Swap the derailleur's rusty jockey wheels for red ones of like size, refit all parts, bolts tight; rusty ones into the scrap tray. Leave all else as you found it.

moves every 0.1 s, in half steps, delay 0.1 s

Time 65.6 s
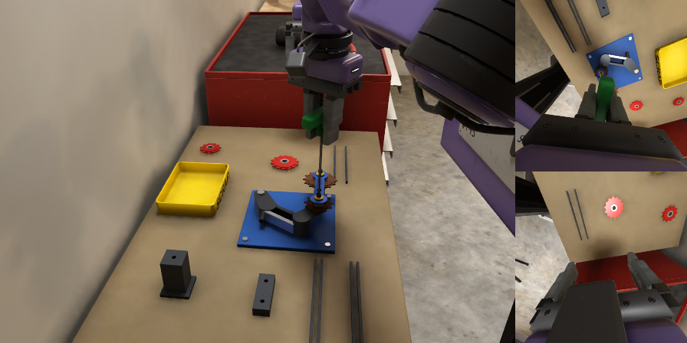C531 R532581485500600500401500515094e591562534 L526583409500600501419499559021e543524327

L502500499499336498500e555430527
L503500500499336498500
L503500500499336498500e562434536
L503500500499336498500
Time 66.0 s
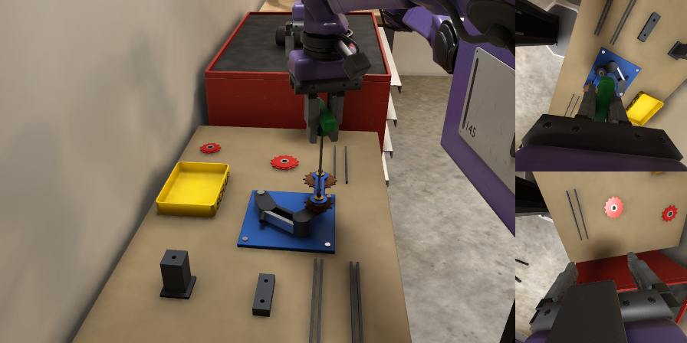C531 R532581485500600500401500515094e591562534 L526583409500600501403500476021e551513330

L503500500499336498500e566444546
L502500499499336498500
L502500499499336498500e569454556
L502500499499336498500
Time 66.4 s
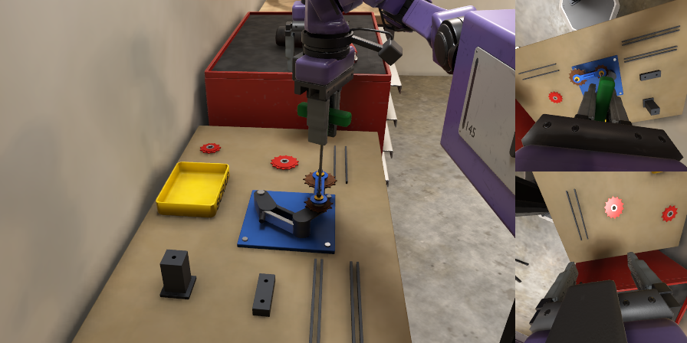C531 R532581485500600500401500515094e591562534 L526583410500600501455501411022e561504336

L500500500499334498500e558470552
L500500500499334498500e536482535
L498500501497336500500e516494518
L500500500500340500500e507498510
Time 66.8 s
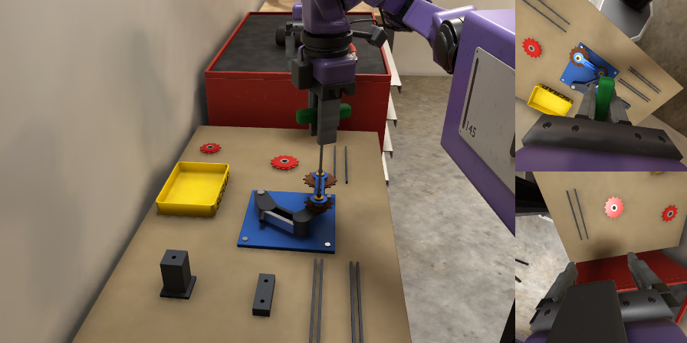C531 R532581485500600500401500515094e591562534 L526583410500600501539500408021e571498344

L500500500500364500500
L499500498500396500500e519494516
L500500500498434501500
hold
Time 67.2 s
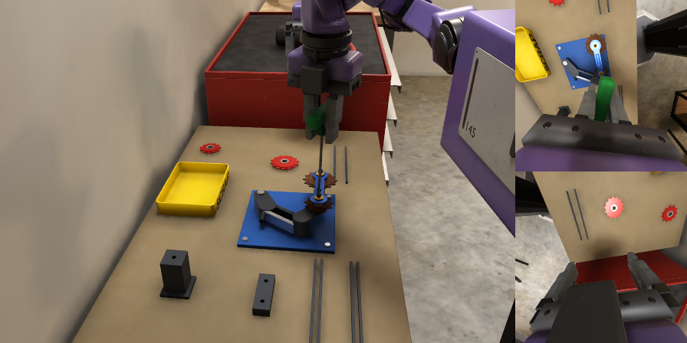C531 R532581485500600500401500515094e591562534 L526583410500600501589500454021e573497346

hold
hold
L500500497
hold
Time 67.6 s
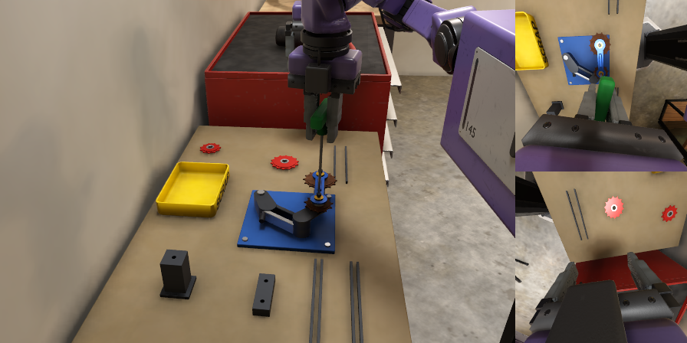C531 R532581485500600500401500515094e591562534 L526583410500600500593500463021e574497348

hold
L500494497
L499486496499504498500
L494470489499524498500
L486458478500550500500e481504457
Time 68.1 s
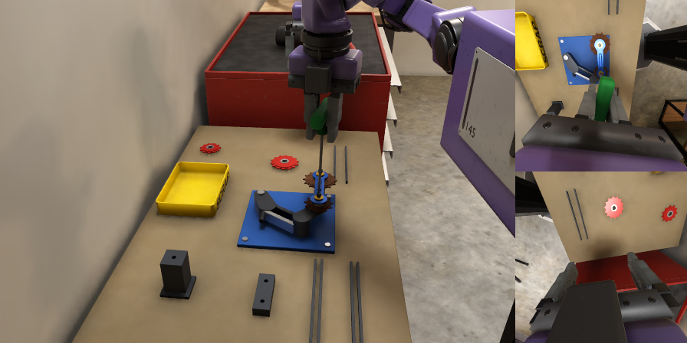C531 R532581485500600500401500515094e591562534 L526582410500600500593500463021e574497347

L467460452500586500500e460514425
R499502496 L446468423500618500500e441528397
R499510471 L431480400500638500500e431544380
R496522441 L421488387500650500500e430558375
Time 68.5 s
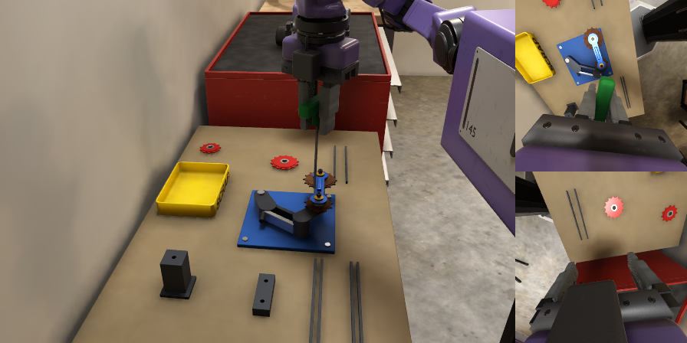C531 R533581485500600500401500515094e591563534 L523576404500600500574500433021e570498339

R494534408e470428490 L419492381500654500500e437570378
R493544383500500500460e450414483 L419492381500656500500e443578386
R491552367500498500460e429406471 L419492381498656501500e451582394
R491554357498498501460 L419492381498656501500e458584407
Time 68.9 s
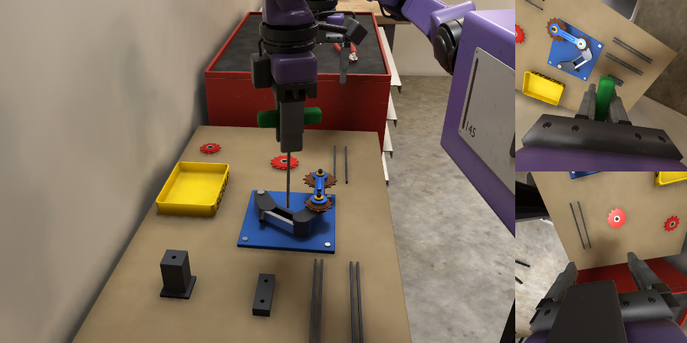C531 R532585475500600501401500516086e588553533 L511575387500600501504501400021e560508320

R490556356498498501465 L417494382498656501500e465584416
R492556354 L419494381498656501500e471584427
R493556356 L419492381498656501500e475582439
R494556358 L420492382498652501500e479578451
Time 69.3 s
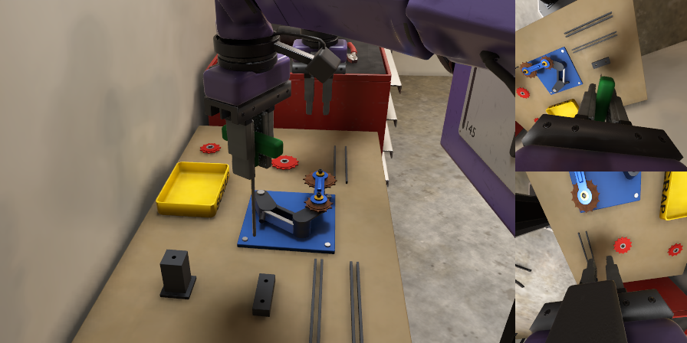C531 R530594454500600501401500515021e574538525 L499573369500600500429500429021e554521306

R495550369 L427494392500638500500e481568464
R495544386 L439494408500616500500e484554475
R497530422 L459496438500578500500
R499516456 L478496467498544501500
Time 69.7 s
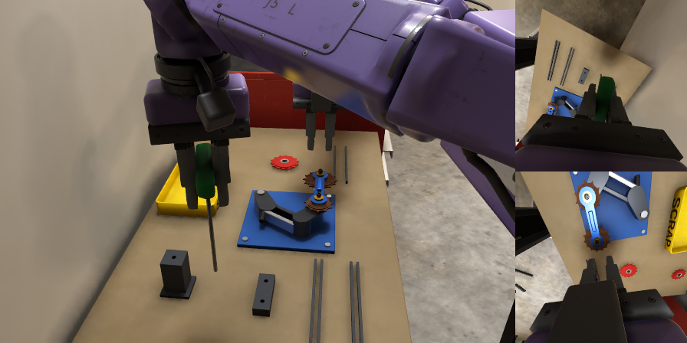C531 R529602434500600501401500514021e558528510 L487573352500600501400501496021e551532299

hold
hold
hold
hold
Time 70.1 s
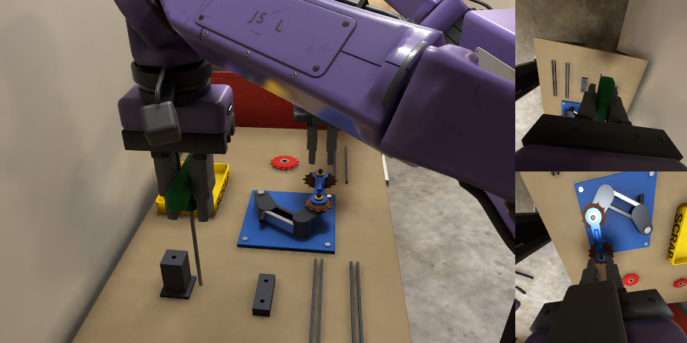C531 R529604428500600500401500514021e554527506 L484572348500600500401500515021e550534298

R499510498
R499518498
R500528500
R500530500
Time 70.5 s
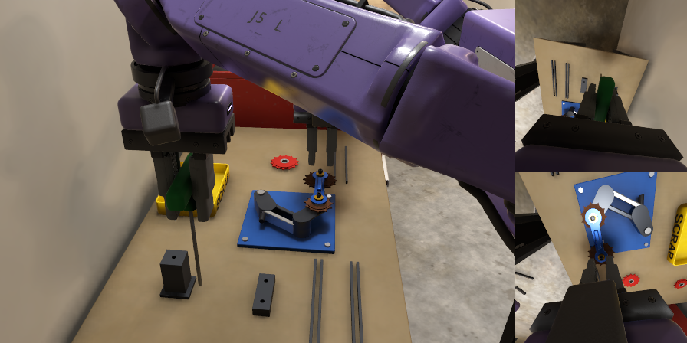C531 R529605428500600500401500514021e553528505 L484572348500600500401500515021e550534298

R500526500
hold
R500508500
hold
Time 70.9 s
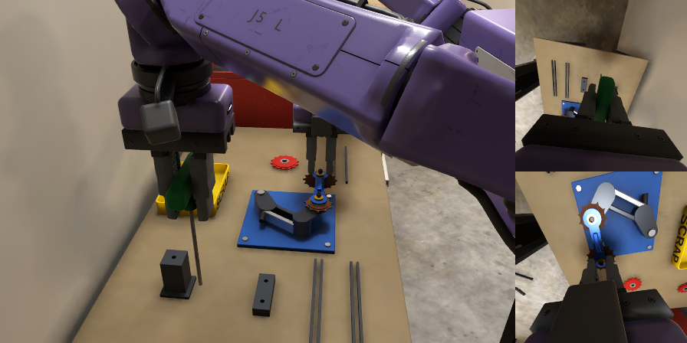C531 R529609428500600500401500515021e552529505 L484572348500600500401500515021e550534298

hold
R500500500500500500480
hold
R500500500
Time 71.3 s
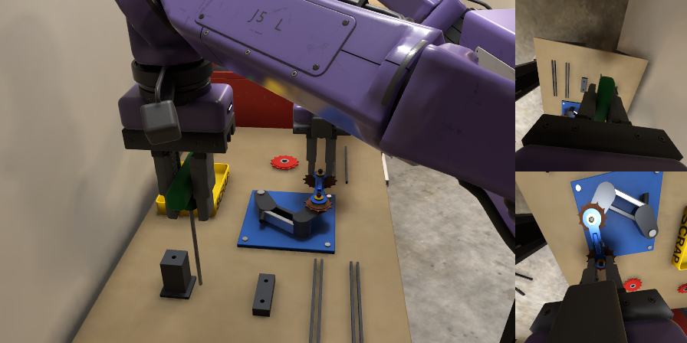C531 R529609428500600500401500514008e552529505 L484572348500600500401500515021e550534298

hold
hold
hold
R500500500500458500500e494520509
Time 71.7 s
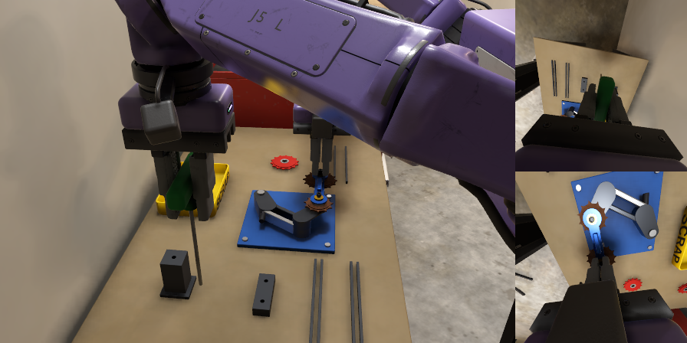C531 R529609428500600500401500514007e552529505 L484572348500600500401500515021e550534298

R500500500500414500500
R500500500500376500500
R500500500500358500500e486550518
R500500500500354500500
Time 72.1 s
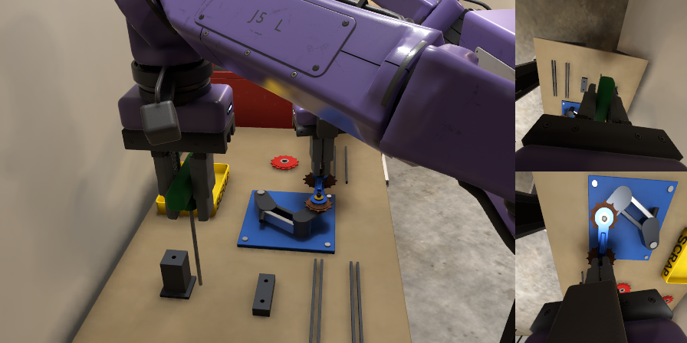C531 R529609428500600500402500482007e551532506 L484572348500600500401500515021e550534298

R500500500500352500500
R500500500498352501500
R500500500498350501500e491546512
R500500500498350501500
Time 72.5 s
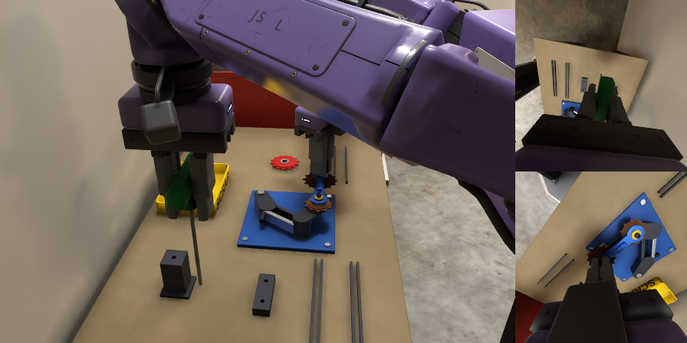C531 R529609428500600501442501419007e549539508 L484572348500600500401500515021e550534298

R500500500500350500500
R500500500500350500500e492546509
R500500500500350500500
R500500500499350498500
